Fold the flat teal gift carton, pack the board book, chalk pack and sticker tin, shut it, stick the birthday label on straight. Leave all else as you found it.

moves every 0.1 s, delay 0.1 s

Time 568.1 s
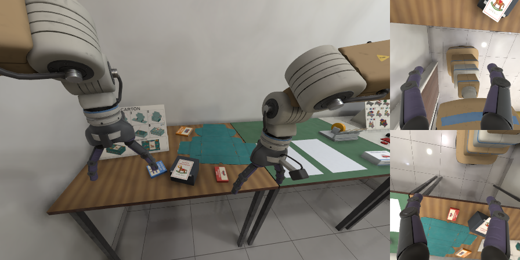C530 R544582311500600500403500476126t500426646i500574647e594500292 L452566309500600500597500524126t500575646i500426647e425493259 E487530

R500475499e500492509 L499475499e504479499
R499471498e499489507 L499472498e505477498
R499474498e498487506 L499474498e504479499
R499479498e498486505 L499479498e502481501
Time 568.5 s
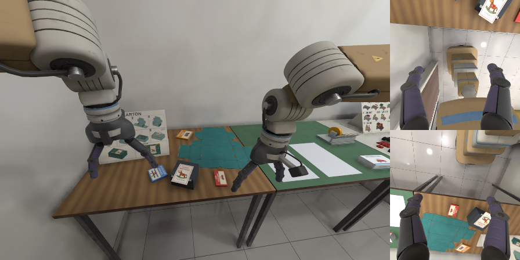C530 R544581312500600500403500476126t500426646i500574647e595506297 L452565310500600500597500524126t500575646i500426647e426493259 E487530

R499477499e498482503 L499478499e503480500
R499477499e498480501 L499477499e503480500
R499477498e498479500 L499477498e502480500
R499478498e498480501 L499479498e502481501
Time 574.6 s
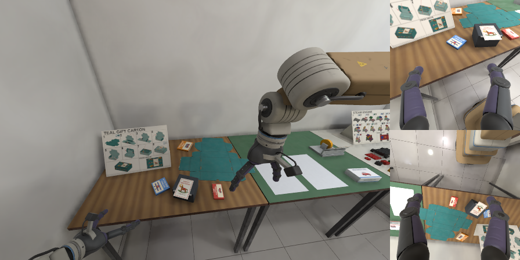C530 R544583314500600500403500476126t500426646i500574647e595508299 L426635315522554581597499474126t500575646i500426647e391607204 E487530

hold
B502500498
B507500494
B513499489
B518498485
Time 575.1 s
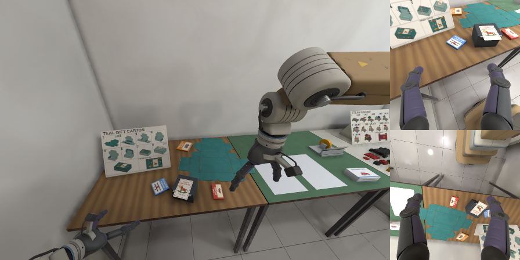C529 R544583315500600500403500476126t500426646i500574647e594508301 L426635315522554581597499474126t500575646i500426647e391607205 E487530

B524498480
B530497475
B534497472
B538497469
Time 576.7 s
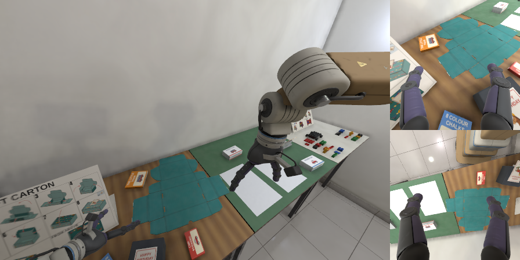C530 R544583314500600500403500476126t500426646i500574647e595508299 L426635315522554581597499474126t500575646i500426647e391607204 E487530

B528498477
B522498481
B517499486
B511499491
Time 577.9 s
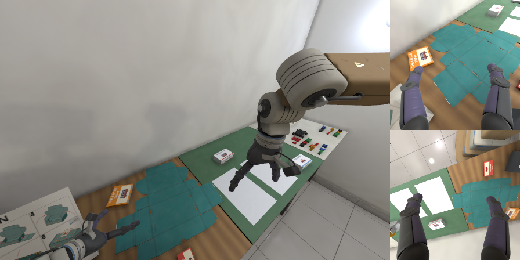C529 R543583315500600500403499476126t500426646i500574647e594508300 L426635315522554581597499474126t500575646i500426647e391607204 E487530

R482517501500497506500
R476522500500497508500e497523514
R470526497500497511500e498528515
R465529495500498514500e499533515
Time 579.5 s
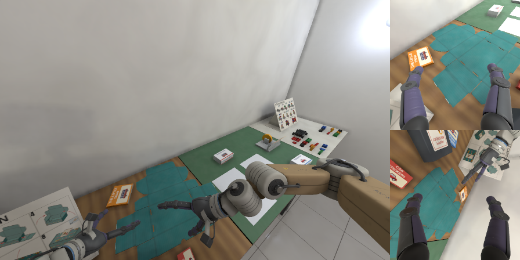C529 R483615305421560510442420518126t500425646i500574647e594573306 L426635315522554581597499474126t500575646i500426647e391607204 E487530

R501482553492532522500e507543467
R516499548476541521500e504541465
R526515538464546522500e501539463
R534526527461546522500e500534462
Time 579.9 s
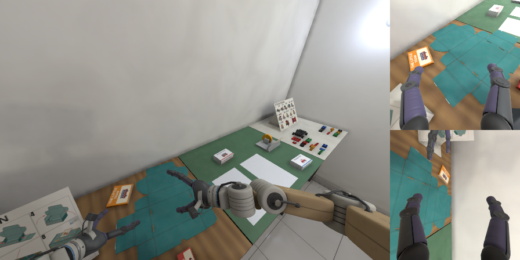C529 R481608326417538541484414548126t500425646i500574647e596591293 L426635315522554581597499474126t500575646i500426647e391607204 E487530

R539532519462544521500e500530462
R543536512464542519500
R543537506468539517500
R540535500473535514500
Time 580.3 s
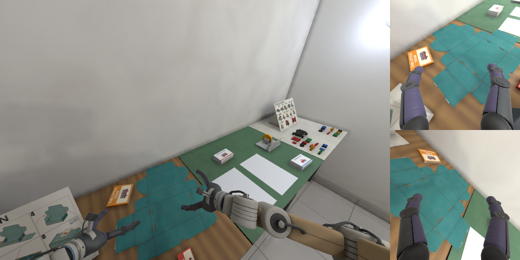C529 R497622336439548563546456577126t500425646i500574647e597602279 L426635315522554581597499474126t500575646i500426647e391607204 E487530

R535530496478530510500
R529524494483525508500
R522518494487519506500
R515511496492512503500
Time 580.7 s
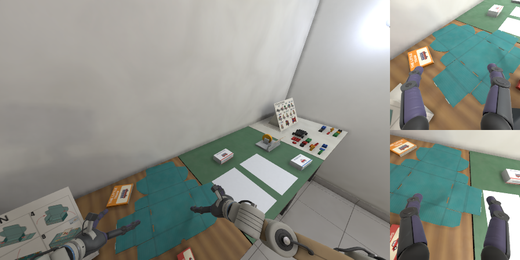C529 R513636335459562567581491558126t500425646i500574647e597608268 L426635315522554581597499474126t500575646i500426647e391607205 E487530

R507504498497505501500
hold
hold
R500499499
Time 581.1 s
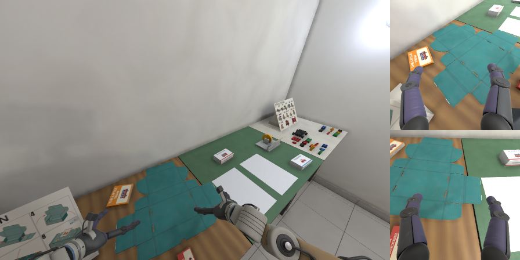C529 R517639334464566566587498549126t500425646i500574647e597609265 L426635315522554581597499474126t500575646i500426647e391607205 E487530

hold
hold
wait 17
E503503
E521520
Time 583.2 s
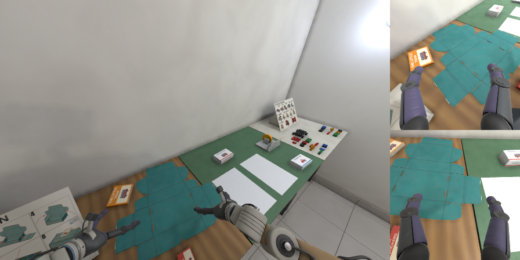C529 R517639335464566567587498549126t500425646i500574647e597609265 L426635315522554581597499474126t500575646i500426647e391607205 E487530

E550547
E580574
E594588
E586580
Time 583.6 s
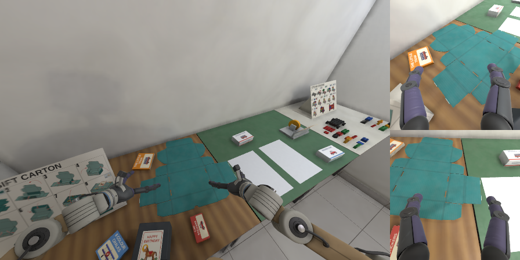C541 R539635330479566573596498529126t500425646i500574647e603604245 L447631330539554575589499454126t500575646i500426647e389602230 E499541

E559555
hold
hold
hold
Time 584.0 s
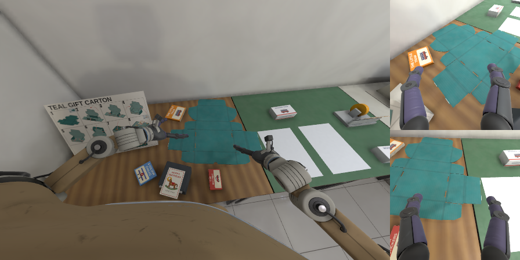C554 R564630320498566576600498505126t500425646i500574647e604599221 L474626343556554563575499433126t500575646i500426647e393597260 E514555

hold
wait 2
R495513504496503501500 L514516511493495504500
R490528509492507503500 L528532524485489508500
R489534512490508504500 L535538530482487510500
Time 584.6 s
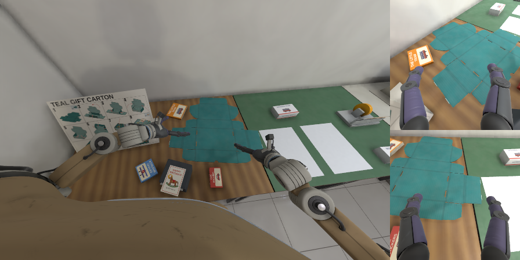C555 R564632320499567574600498502126t500425646i500574647e603600222 L477629345554557562576498435126t500575646i500426647e397599264 E514555

R488534511490508504500 L536538528482487510500
R488532509490507503500e474506519 L534537526483487510500
R490531508491506503500e477504518 L530535522485489509500
R494530505495504502500e483503511 L518531514490493506500
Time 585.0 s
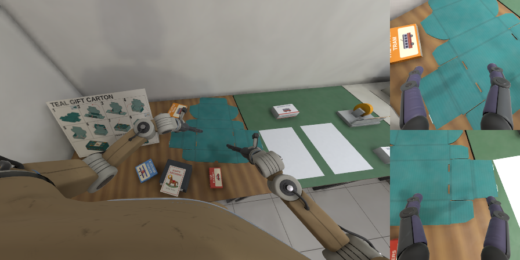C555 R558647325504578563599503490126t500425646i500574647e590604229 L491647358534579552587495452126t500575646i500426647e424601280 E514555

R497527501498502501500 L507527505496496503500
R498519498 L500520500
R499512498 L498513498
hold
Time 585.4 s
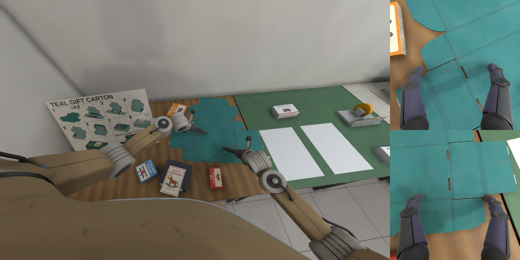C555 R557659326505581559599504486126t500425646i500574647e585605231 L496659362526585546591495458126t500575646i500426647e434598286 E514555

L499503499
R501502499
hold
R500501498 L499501499i500502501
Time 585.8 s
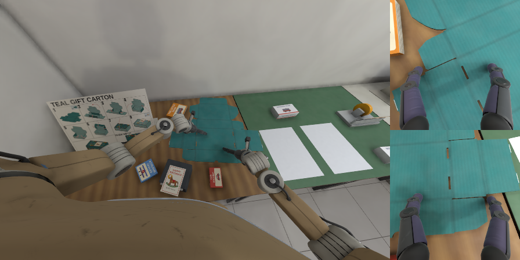C555 R557660327505581559599503486126t500425646i500574646e585605232 L496660362525585547591496458126t500575646i500425646e435598287 E514555

R497500494 L505500495
R494499488 L512499491
R494499480i500498501 L514498490
R497499475 L511498492i500505502
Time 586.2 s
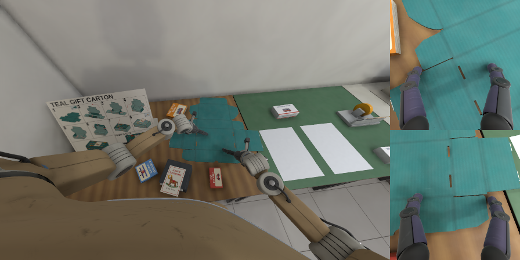C555 R556660324505581559599503486126t500425646i500576646e585605231 L499660360525585547591496458126t500574646i500423646e436598286 E514555

R497499473i500496502e512499486 L511499494
R497499473i500495502 L512499494500501500500i500506502
R497499474 L512499495i500507503
R497500475i500494502 L512499495
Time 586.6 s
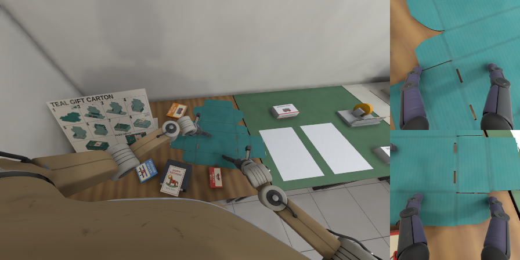C555 R555660314505581559599504486126t500426646i500576646e590605225 L503660358525585547591496458126t500575646i500423645e439598286 E514555

R498500484 Li500508503
R498498492i500494502 L502497498i500509503
R499488496i500494502 L499488501i500509503
R500479496i500494502 L498480502i500508503e496498504
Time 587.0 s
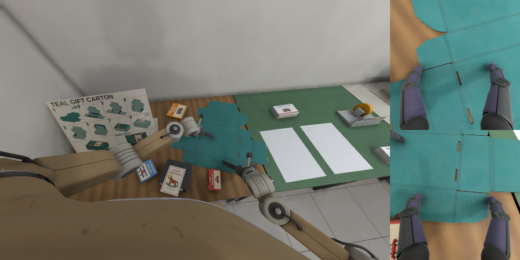C555 R554660307505581559599504486126t500426646i500575646e593604222 L506660357525585547590497457126t500575646i500425646e441598286 E514555

R501484497i500499501 L497484502i500501500
R500494498i500503499 Li500496499
R499498499 Li500495498
L500498499
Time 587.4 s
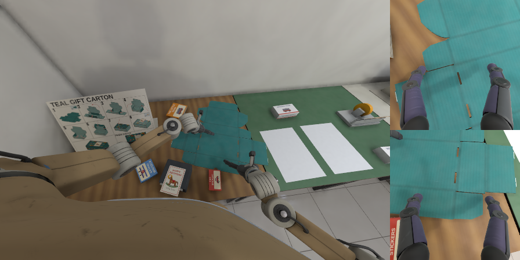C555 R555655306504581559599504486126t500426646i500572648e595603222 L506655358525585547590496458126t500574646i500430648e440597287 E514555

Li500498499
hold
R499498499 L500498499
R499497498 L500497499
hold
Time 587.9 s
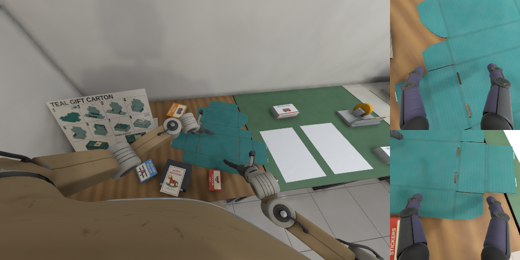C555 R554655306504581559599504486126t500425646i500574647e595603222 L506654358526585546590496458126t500575646i500427647e440597287 E514555

R499498499
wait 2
R497498500500498500500t500503501i500495502 L497499494499500499500t500497501i500504501
R496498500499496500500t500511503i500484504 L494499489498500499500t500490503i500515504
R496499500499496500500t500505500i500495500 L492499487498500499500t500495500i500505500
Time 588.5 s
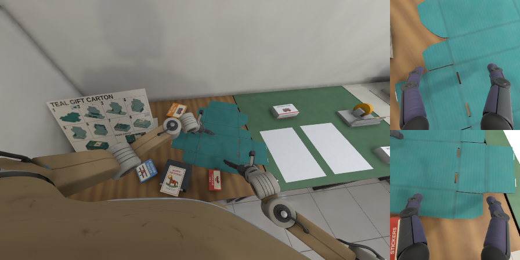C555 R554654306504581559599504487126t500426646i500573647e594603222 L506654357526585546590495458126t500574646i500427647e439598286 E514555

R496499500499495500500t500502499 L491499487i500502499
R496499500499495500500t500500498i500502497 L491499487498499499500t500500498i500499498
R497498500499495500500t500502499i500499498 L492498488t500498499i500501499
R497499500499495500500t500504499i500497499 L493498488498500499500t500496499i500503499
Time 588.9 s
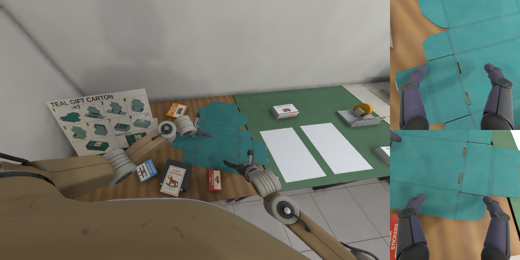C555 R553654307500582557600504494118t500432646i500566647e593604220 L503654351527586544591493458118t500568646i500434647e436601281 E514555

R496499501499495501500t500505500i500495500e495502496 L493499487498500499500t500495500i500504500
R496499500499495501500t500504500i500494500e494502497 L492499487498500499500t500496500i500504500
R497499500499495500500t500509500i500494500 L492499487498500499500t500491500i500505500
R496498500499495500500t500508500i500495500 L492499488t500497500
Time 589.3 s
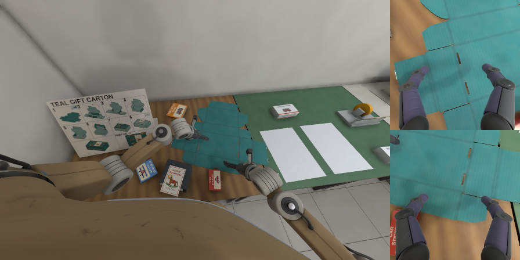C555 R551655307495583556600505502107t500437646i500561647e591605218 L500654346528586541590490458108t500563646i500438647e433603277 E514555

R496499500499495500500t500508500i500494500 L493499487498499499500t500493500i500504500
R496499500499495500500t500506500i500494500 L492499488t500494500i500505500
R496499501499495501500t500506500i500494500 L493499487498500499500t500493500
R496499501499495501500t500505500i500494500 L492498488t500494500i500505500
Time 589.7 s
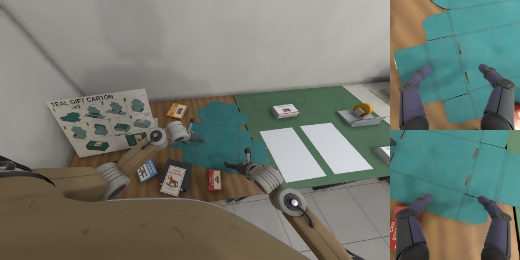C555 R550655308491584554600504509090t500447646i500554646e588606217 L497654341529587540591488460095t500555646i500443647e431605272 E514555

R497499500499495500500t500506500i500494500 L493498487498500499500t500495500i500505500e496502491
R497499501499495500500t500505499i500494500 L492499487t500495500i500505500e497502491
R497499501499495500500t500504499i500494500 L492499488498500499500t500496500i500510498e499503489
R496499501499495500500t500505495i500494497 L493499487498500499500t500495498i500505500
